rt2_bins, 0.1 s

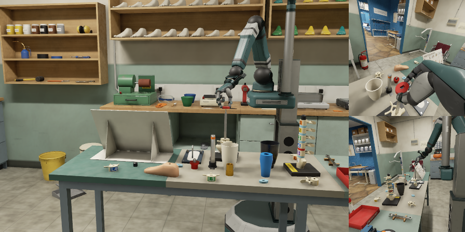R 293 465 286, -19 48 -86, 89 45 5, 20, tips 15 22 124, 15 70 126, 7 43 70. Base. Camera 277 2202 546, 16 -97 -18, -99 -16 0

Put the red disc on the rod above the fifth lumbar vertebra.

0 128 128 124 130 128 125 213 128 128 128 128 128 128 128 128 128 128 128 128
